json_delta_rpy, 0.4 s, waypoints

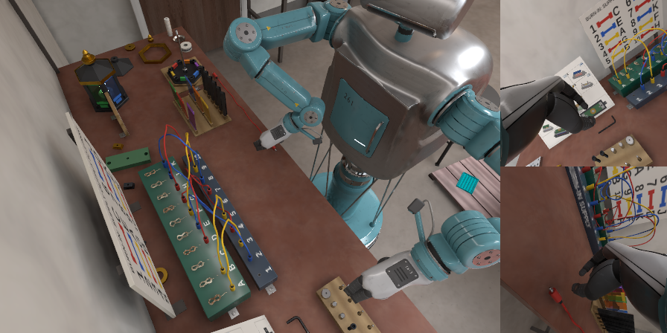R 380 -142 43, 2 -50 -86, 100 0 3, 10, tips 15 29 124, 15 64 125, 6 44 74. L 502 375 245, 16 -17 -97, -99 1 -16, 9, tips 16 -30 124, 15 -65 125, 6 -43 74. Base. Camera 749 401 890, -28 -48 -83, -85 52 -2

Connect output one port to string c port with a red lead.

{"right": {"position": {"x": -0.1, "y": 0.1, "z": 0.0}, "rotation": {"roll": 0.0, "pitch": 0.1, "yaw": 0.0}, "grip": 0.10, "thumb": {"thumb_x": 0.1, "thumb_y": 0.1, "thumb_z": 0.0}, "index": {"index_x": -0.5, "index_y": 0.7, "index_z": 0.0}, "middle": {"middle_x": -0.1, "middle_y": 0.0, "middle_z": -0.1}}, "left": {"position": {"x": 0.2, "y": 0.2, "z": -0.4}, "thumb": {"thumb_x": 0.0, "thumb_y": -0.1, "thumb_z": 0.0}, "index": {"index_x": -0.6, "index_y": 0.7, "index_z": -0.2}, "middle": {"middle_x": -0.1, "middle_y": 0.4, "middle_z": -0.5}}, "base": {"forward": -22.7, "left": 0.0, "turn_left": 0.0}}
